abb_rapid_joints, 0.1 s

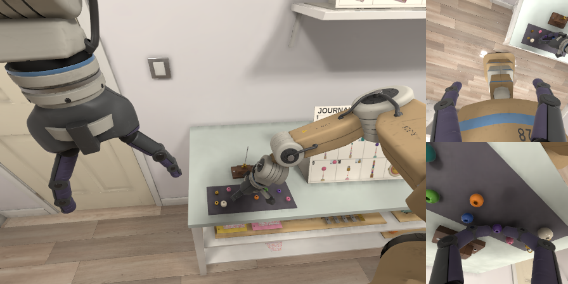R joints 84 47 -122 110 -37 -30 34, 400 -280 5, 36 11 -93, -30 95 0, 18, tips 0 -17 130, 0 17 131. L joints 142 -4 -96 92 -77 51 -81, 284 23 384, 0 0 -100, 0 -100 0, 126, tips 0 75 146, 0 -74 147. Torso joints 552. Base. Camera 95 -35 607, 68 -29 -67, -40 -92 0
T_ROB_R: MoveAbsJ [83.7,46.8,-122.0,109.5,-37.1,-30.3,34.0], vmax, fine, tool0;
T_ROB_R: g_MoveTo 18.2;
T_ROB_R: Set_thumb [0.0,-17.4,130.0];
T_ROB_R: Set_index [0.0,17.4,130.8];
T_ROB_L: MoveAbsJ [142.5,-4.0,-96.0,91.6,-77.0,51.3,-81.0], vmax, fine, tool0;
T_ROB_L: g_MoveTo 126.1;
T_ROB_L: Set_thumb [0.0,74.6,146.0];
T_ROB_L: Set_index [0.0,-74.0,146.6];
Set_torso [551.5];
Set_base [0.0,0.0,0.0];

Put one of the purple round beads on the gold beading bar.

T_ROB_R: MoveAbsJ [83.2,46.6,-122.0,109.0,-36.4,-30.4,33.5], vmax, fine, tool0;
T_ROB_R: g_MoveTo 10.6;
T_ROB_R: Set_thumb [0.0,-14.0,130.0];
T_ROB_R: Set_index [0.0,12.4,130.8];
